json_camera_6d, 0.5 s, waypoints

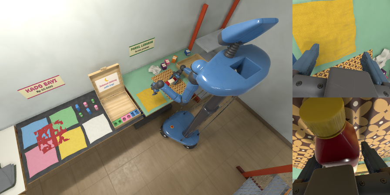R 344 -212 1880, -50 69 53, 54 72 -43, 85. L 72 -82 1558, -27 20 94, -16 -97 17, 94. Base. Camera 2323, 5 -54 -84
{"right": {"position": [0.344, -0.212, 1.880], "rotation": [0.679, -0.069, 0.731, 0.541, 0.720, -0.434], "gripper": 0.085}, "left": {"position": [0.072, -0.082, 1.558], "rotation": [-0.950, 0.103, -0.296, -0.157, -0.974, 0.166], "gripper": 0.094}, "base": [0.000, 0.000, 0.000]}

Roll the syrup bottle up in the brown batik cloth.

{"right": {"position": [0.367, -0.260, 1.829], "rotation": [0.681, -0.069, 0.729, 0.540, 0.719, -0.437], "gripper": 0.085}, "left": {"position": [0.096, -0.183, 1.644], "rotation": [-0.928, 0.227, -0.296, -0.305, -0.919, 0.250], "gripper": 0.094}, "base": [0.000, 0.000, 0.000]}
